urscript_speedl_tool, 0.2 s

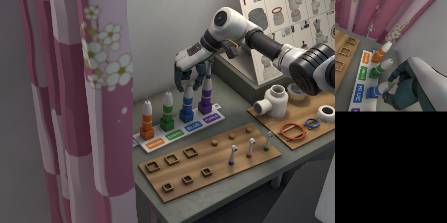R 93 1000 1244, -1 100 -1, -98 -1 -21, 14, tips 15 25 124, 16 65 125, 7 45 69, -10 42 62, -21 40 55. Base. Camera 1930, 2 66 75, 100 -4 0

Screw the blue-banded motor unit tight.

speedl(in_tool([0.000, 0.000, 0.000, 0.00, 0.00, 0.00]), a=5)
rq_move(231)
set_thumb([-0.054, 0.029, -0.003])
set_index([0.052, -0.030, 0.000])
set_middle([0.000, 0.000, 0.000])
set_ring([0.000, 0.000, 0.000])
set_little([0.000, 0.000, 0.000])
set_base([0.000, 0.000, 0.00])
